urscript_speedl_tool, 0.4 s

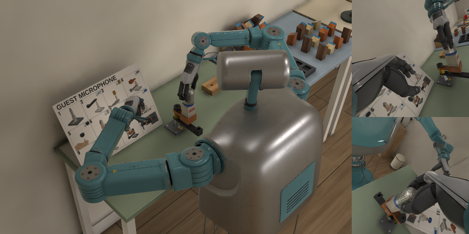R 49 1150 1377, 0 100 1, -56 1 -83, 37, tips 14 21 124, 24 73 125, 6 73 125. L -136 1156 1269, 26 89 38, 11 36 -93, 37, tips 15 -20 125, 24 -73 125, 6 -73 125. Base. Camera 1379, 0 68 73, 100 0 0

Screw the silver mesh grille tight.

speedl(in_tool([0.000, 0.001, 0.002, 0.00, 0.00, 1.70]), a=5) # right
rq_move(197) # right
set_thumb([0.003, -0.002, -0.001]) # right
set_index([0.000, 0.000, 0.000]) # right
set_middle([0.000, 0.000, 0.000]) # right
speedl(in_tool([0.000, 0.000, 0.000, 0.00, 0.00, 0.00]), a=5) # left
rq_move(157) # left
set_thumb([0.000, 0.000, 0.000]) # left
set_index([0.000, 0.000, 0.000]) # left
set_middle([0.000, 0.000, 0.000]) # left
set_base([0.000, 0.000, 0.000])
